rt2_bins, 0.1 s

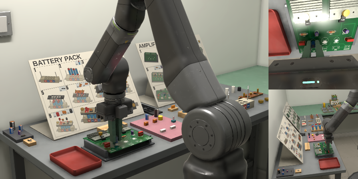R 468 -120 42, 0 0 -100, -20 -98 0, 11. Base. Camera -312 769 529, 60 -76 -27, -79 -62 -1

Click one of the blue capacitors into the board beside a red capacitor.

0 129 128 127 128 128 128 255 128 128 128
